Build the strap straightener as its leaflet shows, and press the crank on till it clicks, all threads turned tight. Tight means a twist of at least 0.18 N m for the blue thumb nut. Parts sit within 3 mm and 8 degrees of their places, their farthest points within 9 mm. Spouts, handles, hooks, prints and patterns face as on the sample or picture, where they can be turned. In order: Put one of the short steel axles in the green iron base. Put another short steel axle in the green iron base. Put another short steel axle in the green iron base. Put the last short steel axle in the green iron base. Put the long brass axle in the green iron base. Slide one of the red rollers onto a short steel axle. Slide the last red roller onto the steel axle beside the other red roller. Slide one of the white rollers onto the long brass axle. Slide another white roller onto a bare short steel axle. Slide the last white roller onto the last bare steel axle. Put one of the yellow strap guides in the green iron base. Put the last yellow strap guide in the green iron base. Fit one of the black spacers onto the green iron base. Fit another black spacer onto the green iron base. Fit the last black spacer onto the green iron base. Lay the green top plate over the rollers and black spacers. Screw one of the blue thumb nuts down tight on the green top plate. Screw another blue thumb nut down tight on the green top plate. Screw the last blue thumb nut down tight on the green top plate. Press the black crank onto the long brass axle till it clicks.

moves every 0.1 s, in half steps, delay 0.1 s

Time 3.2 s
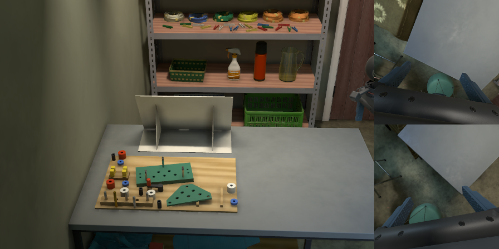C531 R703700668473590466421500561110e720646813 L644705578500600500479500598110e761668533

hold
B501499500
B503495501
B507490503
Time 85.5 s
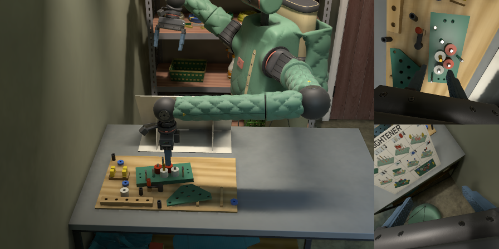C531 R474700741482590461408499540110e456646885 L475755606500600501495499600045e601692605

L452502476500462500500
L452504476500462500500e433492510
L452506476497464500500
L452502476498462501500
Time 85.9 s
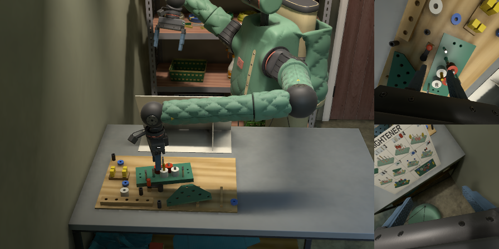C531 R474700741482590461408499540110e456646885 L467756601500600501471499596045e593691607

L450502477498462501500
L452504476500462500500
L452504476500462500500e428502517
L451504474498462501500e430498520
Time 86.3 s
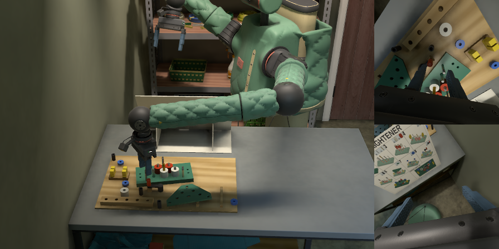C531 R474700741482590461408499540110e456646885 L456758595500600500447500585045e582690609

L451504474498462501500
L453506478498464501500
L452508476498462501500
L456514478498462501500
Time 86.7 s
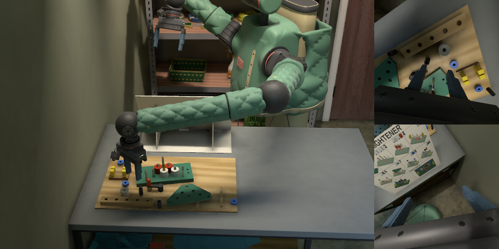C531 R474700741482590461408499540110e456646885 L446759590500600500426500567045e571690612

L467526482500464500500
L480528490500468500500e451520514
L492526496500476500500e466514511
L498516501498484501500
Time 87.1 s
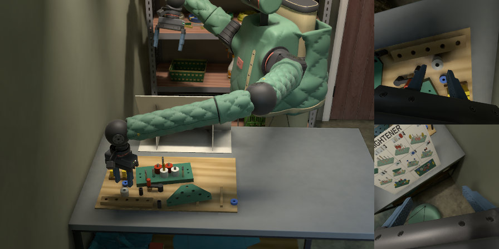C531 R474700741482590461408499540110e456646885 L439765585500600501411500546045e561693615

L502508503498490501500
L502502503
L501498502
hold
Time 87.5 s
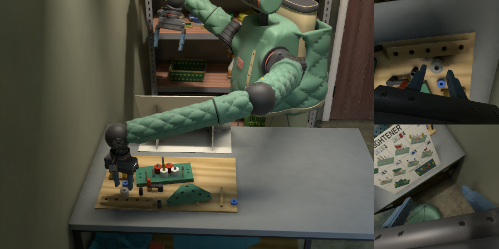C531 R474700741482590461408499540110e456646885 L438768585500600500408500538045e561693615

hold
hold
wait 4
L504510502
L504524502
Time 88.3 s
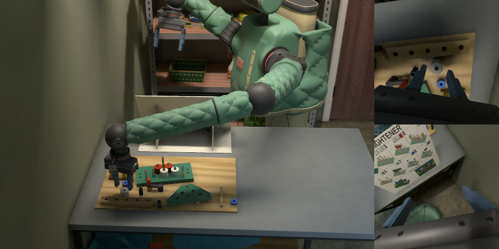C531 R474700741482590461408499540110e456646885 L438769585500600500408500539045e561693615

L501528502
L500520503
L500510503
L502502503
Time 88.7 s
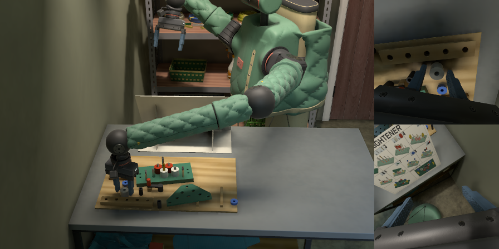C531 R474700741482590461408499540110e456646885 L438774585500600500408500539045e561696614

hold
hold
L500496503500500500482
hold
